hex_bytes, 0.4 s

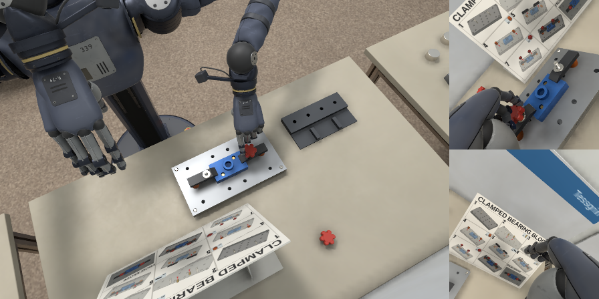R -213 422 221, 0 100 0, 36 0 -93, 96, tips 15 -12 123, 21 106 124, 4 106 125, -13 107 122, -28 104 102. L 11 736 375, 0 100 0, -11 0 99, 56, tips 15 -1 124, 18 -102 124, 6 -43 74, -10 -40 66, -21 -39 60. Base. Camera 825, -5 91 41, 100 5 0

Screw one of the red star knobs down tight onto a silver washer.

8008008008008008000008008008008008008008008008008008008008008008007956D27208008008007DF8008008007E68317FD800800800800800800800800800800800800
